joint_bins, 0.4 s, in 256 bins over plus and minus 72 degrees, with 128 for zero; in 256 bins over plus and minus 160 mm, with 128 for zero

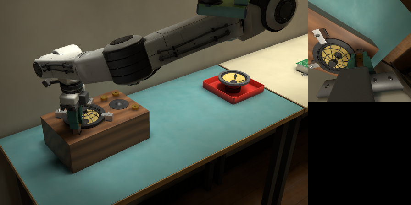R joints -46 78 106 73 -83 -71 144, 863 54 958, 0 0 -100, -11 99 0, 23. Torso joints 578. Base. Camera 329 967 1650, 25 -82 -51, -96 -29 0

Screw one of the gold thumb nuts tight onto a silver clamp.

128 128 128 128 128 128 131 104 128 128 128 128
